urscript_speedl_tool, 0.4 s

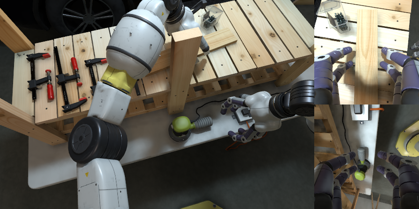R 327 840 289, -31 94 12, 25 21 -95, 76, tips 29 -51 234, 29 51 234, -29 51 234, -29 -50 234. L 147 687 604, 43 88 19, 40 0 -91, 102, tips 30 64 234, 29 -64 235, -29 -65 235, -29 65 235. Camera 1047, -3 91 41, 100 3 0

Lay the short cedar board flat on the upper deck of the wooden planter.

speedl(in_tool([0.000, 0.000, 0.000, 0.00, 0.00, 0.00]), a=5) # right
rq_move(159) # right
set_thumb([0.000, 0.000, 0.000]) # right
set_index([0.000, 0.000, 0.000]) # right
set_middle([0.000, 0.000, 0.000]) # right
set_ring([0.000, 0.000, 0.000]) # right
speedl(in_tool([0.010, -0.003, -0.054, 0.00, 0.00, 0.00]), a=5) # left
rq_move(125) # left
set_thumb([0.000, 0.000, 0.000]) # left
set_index([0.000, 0.000, 0.000]) # left
set_middle([0.000, 0.000, 0.000]) # left
set_ring([0.000, 0.000, 0.000]) # left
